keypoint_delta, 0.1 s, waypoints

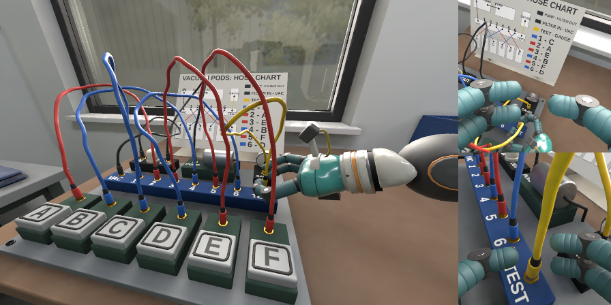R 66 176 279, -71 41 57, 58 -11 81, 26, tips 0 -22 130, 12 21 131, -12 21 130. L 107 -185 256, -10 65 75, 99 -3 15, 22, tips 0 20 129, 12 -19 130, -12 -19 130. Base. Head 0 23. Camera 251, 0 39 92, 100 0 0

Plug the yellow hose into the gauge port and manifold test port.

R505504501494489499488493492t500500500i500501499m500501500 L500501500495501499504500500t500500500i500500500m500500500
